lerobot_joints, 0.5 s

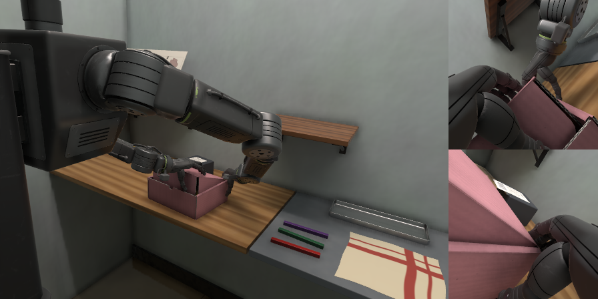R joints 66 37 -108 62 12 18 77, 610 -160 63, 14 37 -92, 74 58 35, 60, tips 13 3 104, 17 76 105, 3 75 105, -10 76 102, -23 77 91. L joints 52 19 -98 102 -22 -60 90, 477 -95 124, 47 -24 -85, -75 40 -53, 74, tips 13 4 105, 18 -83 105, 3 -83 105, -11 -83 102, -23 -81 89. Torso joints 821. Base. Camera -332 -563 528, 87 39 -29, 42 -90 7
{"right_j1.pos": 66.1, "right_j2.pos": 37.2, "right_j3.pos": -108.4, "right_j4.pos": 61.5, "right_j5.pos": 11.6, "right_j6.pos": 18.3, "right_j7.pos": 76.9, "right_grip.pos": 75, "right_thumb_x.pos": 12.5, "right_thumb_y.pos": 2.7, "right_thumb_z.pos": 104.3, "right_index_x.pos": 17.5, "right_index_y.pos": 75.8, "right_index_z.pos": 105.1, "right_middle_x.pos": 2.8, "right_middle_y.pos": 75.3, "right_middle_z.pos": 105.1, "right_ring_x.pos": -10.3, "right_ring_y.pos": 76.2, "right_ring_z.pos": 102.3, "right_little_x.pos": -23.4, "right_little_y.pos": 77.3, "right_little_z.pos": 90.9, "left_j1.pos": 51.8, "left_j2.pos": 18.6, "left_j3.pos": -98.1, "left_j4.pos": 102.0, "left_j5.pos": -21.7, "left_j6.pos": -60.4, "left_j7.pos": 89.7, "left_grip.pos": 92, "left_thumb_x.pos": 13.0, "left_thumb_y.pos": 3.7, "left_thumb_z.pos": 104.5, "left_index_x.pos": 17.7, "left_index_y.pos": -83.2, "left_index_z.pos": 105.0, "left_middle_x.pos": 2.9, "left_middle_y.pos": -83.1, "left_middle_z.pos": 105.2, "left_ring_x.pos": -10.6, "left_ring_y.pos": -83.3, "left_ring_z.pos": 102.1, "left_little_x.pos": -22.7, "left_little_y.pos": -81.3, "left_little_z.pos": 89.2, "t1.pos": 821.3, "forward.pos": 0.0, "left.pos": 0.0, "turn_left.pos": 0.0}

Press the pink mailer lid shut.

{"right_j1.pos": 66.1, "right_j2.pos": 37.3, "right_j3.pos": -108.4, "right_j4.pos": 61.7, "right_j5.pos": 11.5, "right_j6.pos": 18.3, "right_j7.pos": 76.8, "right_grip.pos": 74, "right_thumb_x.pos": 12.6, "right_thumb_y.pos": 2.8, "right_thumb_z.pos": 104.4, "right_index_x.pos": 18.6, "right_index_y.pos": 74.1, "right_index_z.pos": 105.2, "right_middle_x.pos": 2.8, "right_middle_y.pos": 75.5, "right_middle_z.pos": 105.1, "right_ring_x.pos": -10.3, "right_ring_y.pos": 76.4, "right_ring_z.pos": 102.3, "right_little_x.pos": -23.4, "right_little_y.pos": 77.4, "right_little_z.pos": 90.9, "left_j1.pos": 58.0, "left_j2.pos": 17.6, "left_j3.pos": -96.9, "left_j4.pos": 105.2, "left_j5.pos": 2.0, "left_j6.pos": -64.8, "left_j7.pos": 80.1, "left_grip.pos": 100, "left_thumb_x.pos": 12.8, "left_thumb_y.pos": 11.8, "left_thumb_z.pos": 103.0, "left_index_x.pos": 17.7, "left_index_y.pos": -89.2, "left_index_z.pos": 104.0, "left_middle_x.pos": 3.0, "left_middle_y.pos": -90.1, "left_middle_z.pos": 105.0, "left_ring_x.pos": -10.6, "left_ring_y.pos": -90.4, "left_ring_z.pos": 102.0, "left_little_x.pos": -23.7, "left_little_y.pos": -87.3, "left_little_z.pos": 86.2, "t1.pos": 821.2, "forward.pos": 0.0, "left.pos": 0.1, "turn_left.pos": 0.0}
